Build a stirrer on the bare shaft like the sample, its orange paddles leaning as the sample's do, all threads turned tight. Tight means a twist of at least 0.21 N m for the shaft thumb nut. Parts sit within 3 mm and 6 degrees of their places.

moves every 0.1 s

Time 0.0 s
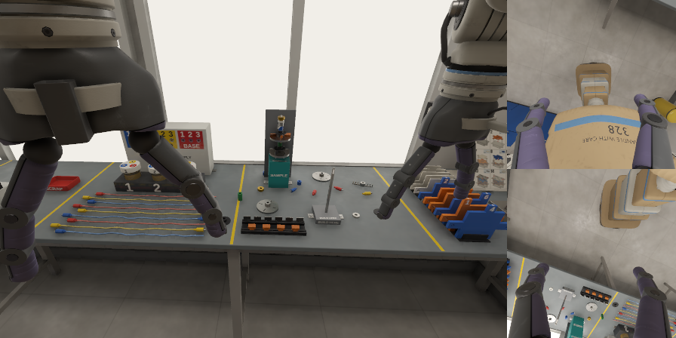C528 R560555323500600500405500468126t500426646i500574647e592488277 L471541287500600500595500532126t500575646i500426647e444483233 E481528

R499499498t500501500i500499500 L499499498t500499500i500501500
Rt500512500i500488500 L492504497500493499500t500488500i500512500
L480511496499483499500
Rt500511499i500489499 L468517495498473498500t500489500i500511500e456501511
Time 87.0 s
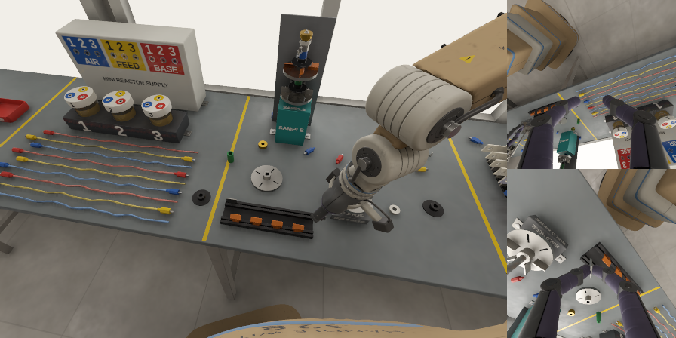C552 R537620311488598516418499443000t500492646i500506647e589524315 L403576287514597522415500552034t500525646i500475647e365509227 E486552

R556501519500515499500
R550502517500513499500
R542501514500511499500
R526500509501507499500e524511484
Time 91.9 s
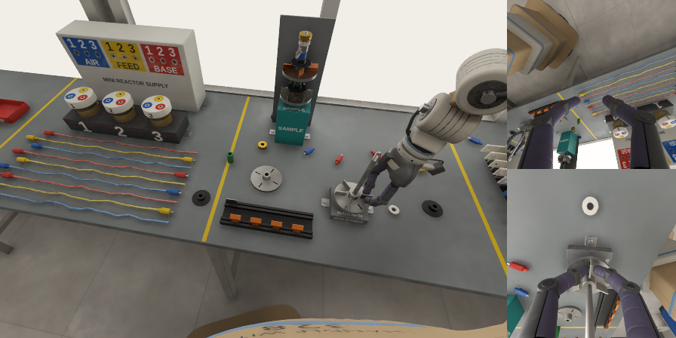C552 R566628326480598498489495401008t500486646i500511647e618534297 L403577287513597522414500552034t500525646i500475647e364509227 E486552

hold
R501496499
R504484499
R508468498
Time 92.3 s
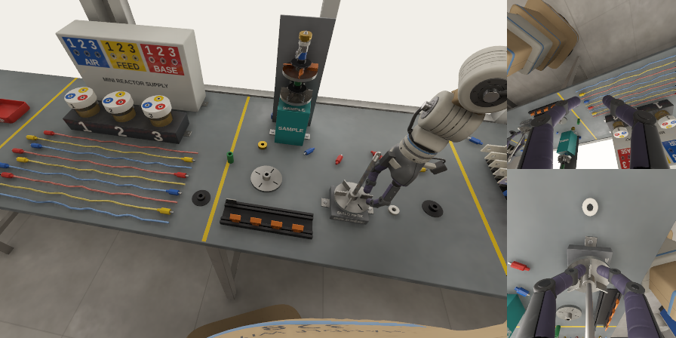C552 R567625326480598498489495401016t500484646i500516647e619533296 L403577287513597522414500552034t500525646i500475647e364509227 E486552

R511454494500501500500
R511445489500502499500
R505440486500502499500
R496439485e501474490
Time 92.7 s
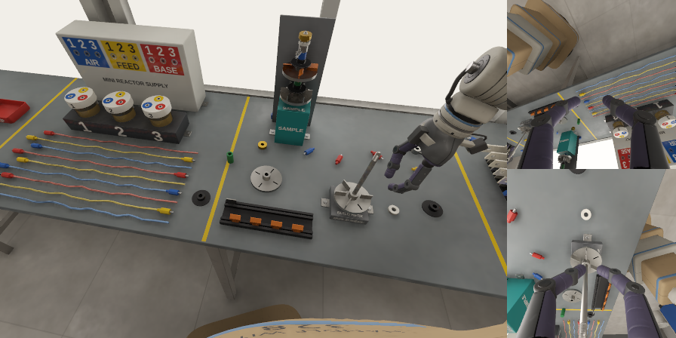C552 R571604322480598499486496401016t500484646i500516647e624528289 L403577287513597522415500552034t500525646i500475647e364509227 E486552

R483442485500501500500e491463496
R471448486e484459502
R458462489500501499500
R447477492
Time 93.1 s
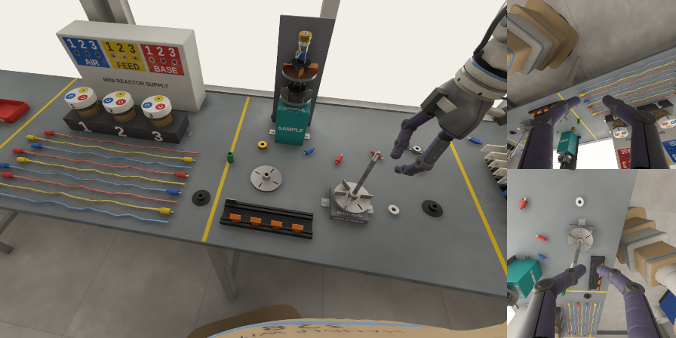C552 R560584318481598501485498401016t500484646i500516647e619513289 L403577288513597522414500552034t500525646i500475647e364509227 E486552

R441495496
R440508499500500501500
R442519502500501501500
R444525504
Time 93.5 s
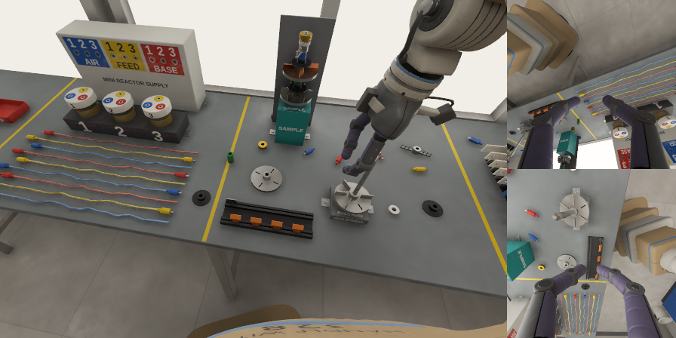C552 R539585317482598501485498401016t500484646i500516647e600506302 L403577287513597522414500552034t500525646i500475647e364509227 E486552

R445531506
R448533507501501502500
R451536508
R452538508502501501500
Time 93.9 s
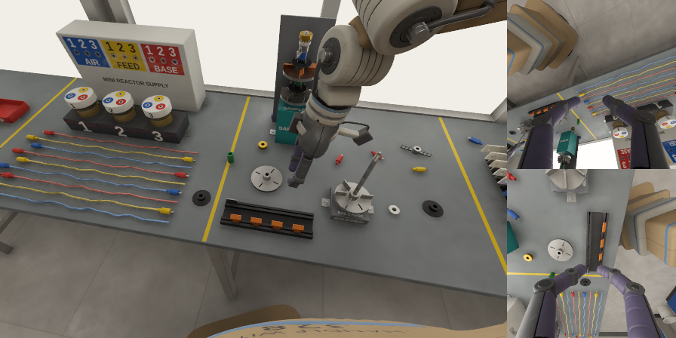C552 R514600321482598501483498401016t500484646i500516647e578512313 L403577287513597522414500552034t500525646i500475647e365509227 E486552

R454540508e448526514
R455541509e449527509
R457542510
R460542510502501501500
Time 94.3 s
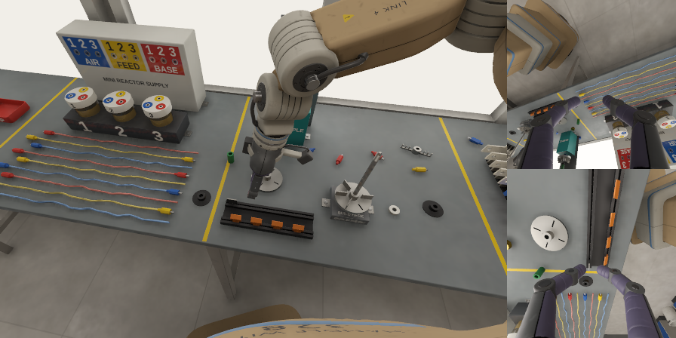C552 R495617325482598501483498402016t500484646i500516647e557523318 L403577287513597522414500552034t500525646i500475647e365509227 E486552

R467540508
R475535506
R487529503
R496521501
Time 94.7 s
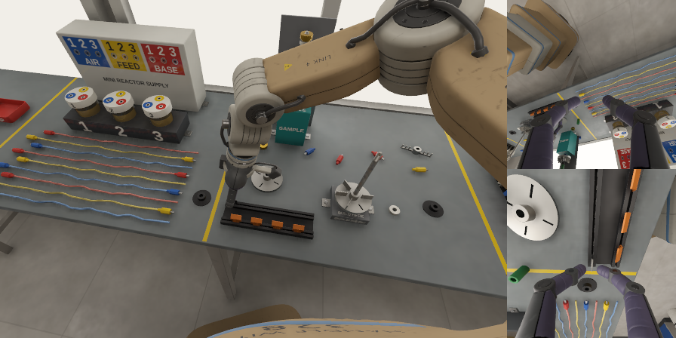C552 R485632328482598502482499402016t500484646i500516647e544535317 L404577287513597522414500552034t500525646i500475647e365509227 E486552

R501511499
hold
hold
hold
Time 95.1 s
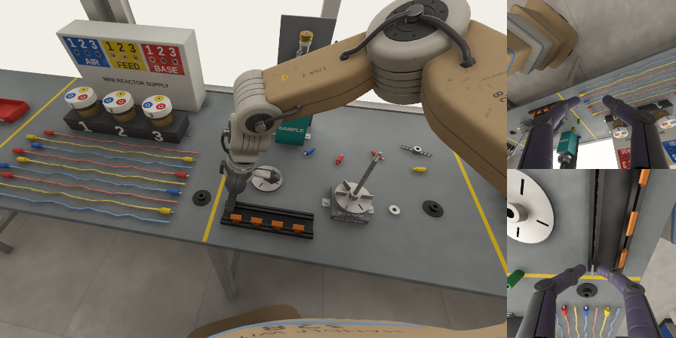C552 R484635328481598503482500402016t500484646i500516647e544537317 L404577287513597522415500552034t500525646i500475647e365509227 E486552

hold
hold
R502499499
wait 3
Rt500505500i500494500
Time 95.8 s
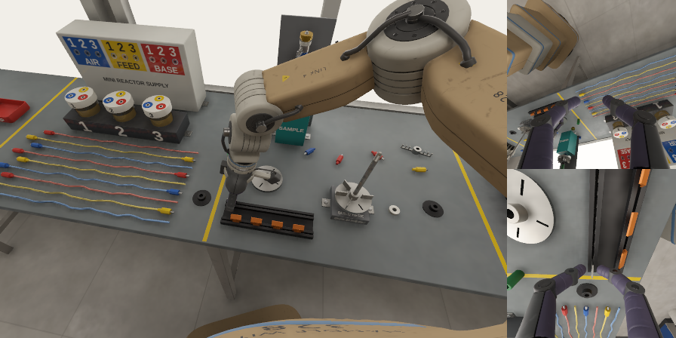C552 R485635328481598503482500402016t500484646i500516647e544537317 L404577287513597522414500552034t500525646i500475647e365509227 E486552

hold
Rt500505500i500494499
Rt500505500i500493499
Rt500505500i500494500
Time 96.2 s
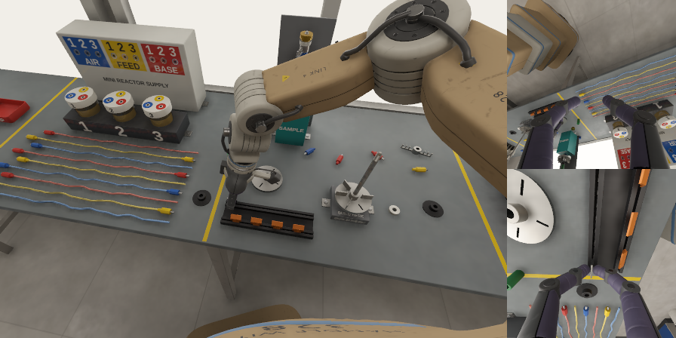C552 R485635328481598503482500402002t500490646i500509647e544537317 L404577287513597522414500552034t500525646i500475647e365509227 E486552

Rt500505500i500495500
R501494499t500501499i500498499
R502484499t500504498i500493496
R502479494500506500500t500505497i500491495
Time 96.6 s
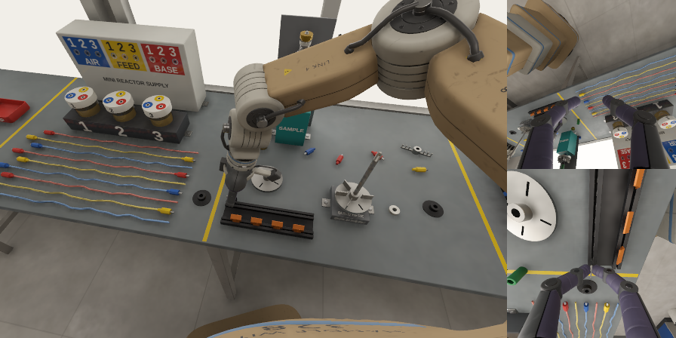C552 R485631328481598503481500402000t500491646i500507646e545535317 L404577287514597522414500552034t500525646i500475647e365509227 E486552

R503481484500516500500t500506497
R509484471500523500500i500492497e504490500
R520483460500525500500t500506498
R533483460500524500500
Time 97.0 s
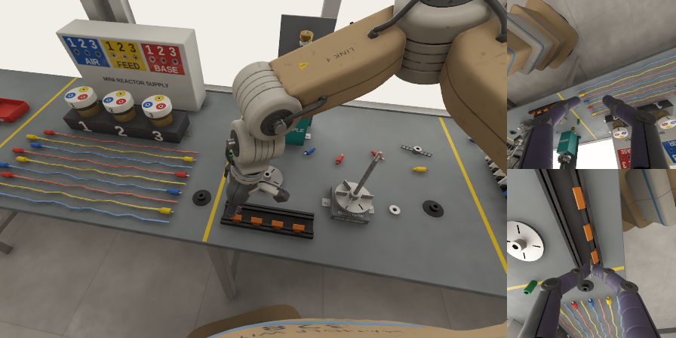C552 R488625317483598509455500411000t500492646i500507646e548530317 L404577287514597522415500552034t500525646i500475647e365509227 E486552

R546485469500523500500
R556490480500520500500
R561493490499518500500
R562496499499517499500e549494501
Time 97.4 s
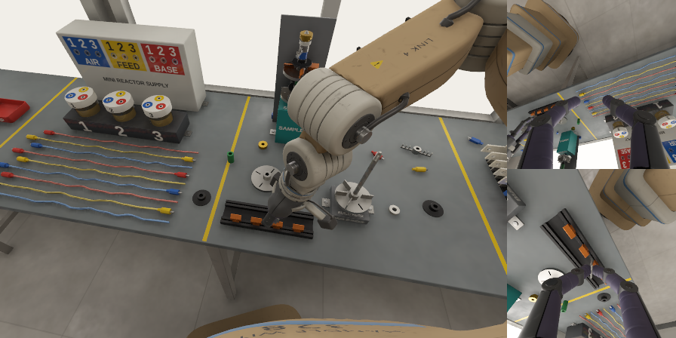C552 R513620308485598514429499430000t500492646i500507647e562528319 L404577287514597522415500552034t500525646i500475647e365509227 E486552

R563498505499517499500e555497497
R562500509499516499500e559499492
R561501511499515499500
R559501514500514499500
